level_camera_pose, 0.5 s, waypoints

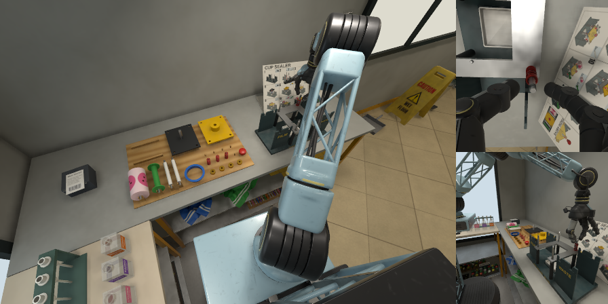R 418 672 912, 0 100 5, -40 -4 92, 33, tips 0 -29 176, 30 122 159, 0 27 178, -30 124 157. Base. Head -19 53. Camera 888, 0 80 60, 100 0 0
R604668478500600505460496592033t500500500i500500500m500500500r500500500 B500500500 E500500

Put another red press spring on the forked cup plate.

R594651471500600504460496592033i500504496
